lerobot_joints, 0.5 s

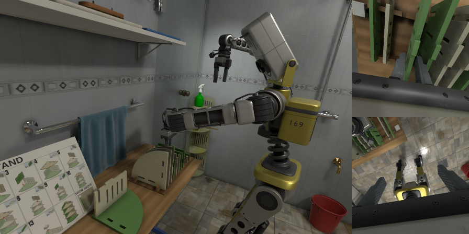R joints 147 24 -109 95 -39 94 -117, 348 -77 520, 0 0 -100, 0 -100 0, 110. L joints 71 27 -86 75 75 -81 -119, 512 140 113, 0 0 -100, -22 98 0, 21. Torso joints 448. Base. Camera -108 928 602, 57 -77 -28, -79 -61 8
{"right_j1.pos": 146.8, "right_j2.pos": 24.2, "right_j3.pos": -109.4, "right_j4.pos": 94.7, "right_j5.pos": -39.2, "right_j6.pos": 94.5, "right_j7.pos": -116.7, "right_grip.pos": 100, "left_j1.pos": 70.7, "left_j2.pos": 26.9, "left_j3.pos": -86.0, "left_j4.pos": 74.6, "left_j5.pos": 74.7, "left_j6.pos": -80.9, "left_j7.pos": -119.1, "left_grip.pos": 19, "t1.pos": 447.6, "forward.pos": 0.0, "left.pos": 0.0, "turn_left.pos": 0.0}

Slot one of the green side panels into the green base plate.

{"right_j1.pos": 146.8, "right_j2.pos": 24.3, "right_j3.pos": -109.5, "right_j4.pos": 94.9, "right_j5.pos": -39.3, "right_j6.pos": 94.4, "right_j7.pos": -116.6, "right_grip.pos": 100, "left_j1.pos": 71.7, "left_j2.pos": 27.0, "left_j3.pos": -87.5, "left_j4.pos": 74.7, "left_j5.pos": 75.8, "left_j6.pos": -80.1, "left_j7.pos": -118.6, "left_grip.pos": 0, "t1.pos": 448.3, "forward.pos": 0.0, "left.pos": 0.0, "turn_left.pos": 0.0}
